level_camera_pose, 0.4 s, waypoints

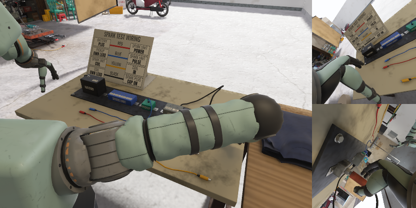R 231 493 658, 6 26 96, -100 -1 6, 34, tips 13 16 104, 18 62 105, 3 63 106. L -394 352 638, -1 100 0, -3 0 -100, 81, tips 13 10 103, 18 -89 104, 3 -90 105. Base. Camera 572, 1 57 82, 100 -1 0
R558623414506526596400499506034t500500500i500500500m500500500 L402588409499600500497500400081t500500500i500500500m500500500 B500500500

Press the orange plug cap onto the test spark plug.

R558623414505526596400499506036m500501500 L402588410500600500497500400081
